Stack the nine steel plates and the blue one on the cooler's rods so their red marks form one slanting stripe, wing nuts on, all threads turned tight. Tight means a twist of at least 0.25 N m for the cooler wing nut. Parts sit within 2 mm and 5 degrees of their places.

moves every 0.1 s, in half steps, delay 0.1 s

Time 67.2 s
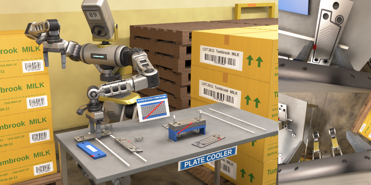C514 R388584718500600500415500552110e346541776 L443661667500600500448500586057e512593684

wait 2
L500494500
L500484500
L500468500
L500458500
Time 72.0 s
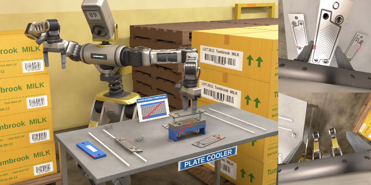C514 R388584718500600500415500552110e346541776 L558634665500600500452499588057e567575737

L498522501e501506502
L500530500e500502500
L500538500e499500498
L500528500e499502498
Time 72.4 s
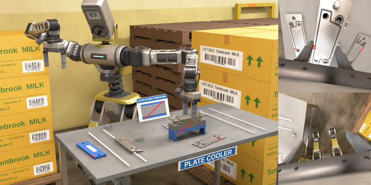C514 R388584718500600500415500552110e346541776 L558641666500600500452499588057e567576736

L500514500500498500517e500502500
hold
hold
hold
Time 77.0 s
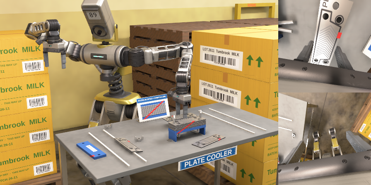C514 R387584718500600500415500552110e346541776 L553652708500600500456500590057e566572775

hold
hold
L500462500
L501426497500496500500
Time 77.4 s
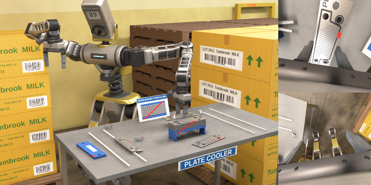C514 R388584718500600500415500552110e346541776 L554649708500600500456500590057e566570775

L500422494500476500500e494484515
L500434487500454500500e498492501
L499448484500438500500e501492491
L500462483500432500500
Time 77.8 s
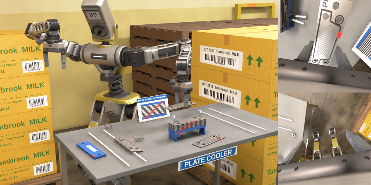C514 R388584718500600500415500552110e346541776 L554634706500600500431500572057e565567776

L499472479500430500500
L498476475500428500500
L499482473500428500500
L500486470500428500500e506496475
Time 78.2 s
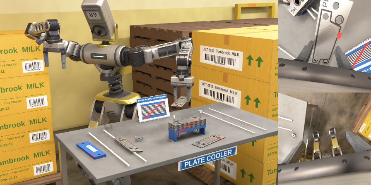C514 R388584718500600500415500552110e346541776 L553628701500600500403500526057e566564771

L500488468500428500500e506500468
L499490466498430501500e504498469
L499494466498430501500e503496465
L498496465500428500500e503492465
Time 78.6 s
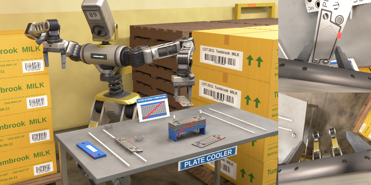C514 R388584718500600500415500552110e346541776 L553626693500600500404500472057e567564764

L500496464500428500500e502494463
L500496462500428500500e502498463
L500498462498428501500e500498464
L500500462499428498500e500500462
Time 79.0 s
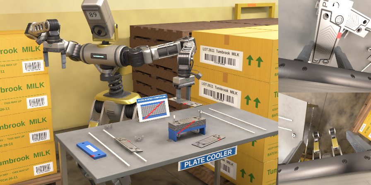C514 R388584718500600500415500552110e346541776 L553626685499600500433500426057e568563756

L499498460499428498500
L499500460500430500500
L499502460498430501500
L499502460498428501500
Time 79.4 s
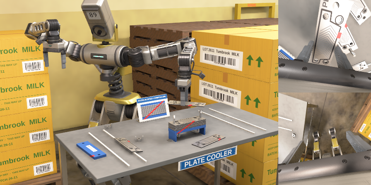C514 R388584718500600500415500552110e346541776 L553626676500600500481500402057e567563747

L498502458500428500500
L500502456500430500500
L500504456500436500500
L500508462500446500500
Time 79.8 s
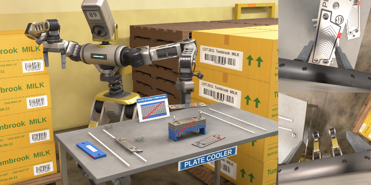C514 R388584718500600500415500552110e346541776 L553626667500600500533500406057e566564737

L499516473499466498500
L499522484499484498500
L500516494
hold
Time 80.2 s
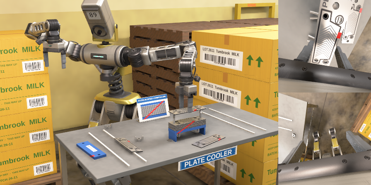C514 R388584718500600500415500552110e346541776 L553630663500600500548500412057e565566733

hold
L500498500
hold
L500504500500498500500
L500508500
L500512500
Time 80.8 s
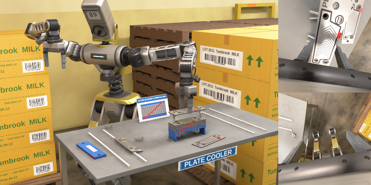C514 R388584718500600500415500552110e346541776 L553631663500600500549500413057e565566733

L500514500
L500518500e501510497
L500520500
L500520500
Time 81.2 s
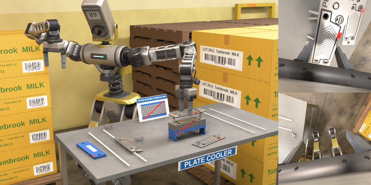C514 R388584718500600500415500552110e346541776 L553634663500600500549500413057e565567733

L500522500
L500526500
L500530500
L500522500
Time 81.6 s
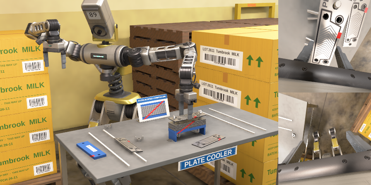C514 R388584718500600500415500552110e346541776 L553640663500600500549500413057e565568731

L500510500500500500517
hold
L500502500
hold
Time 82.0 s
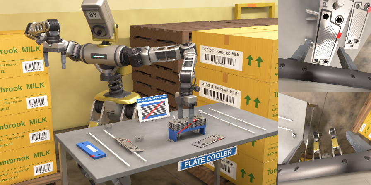C514 R388584718500600500415500552110e346541776 L553642663500600500549500413074e565568731

L500500500
hold
hold
L500466500
L497430499500504500500
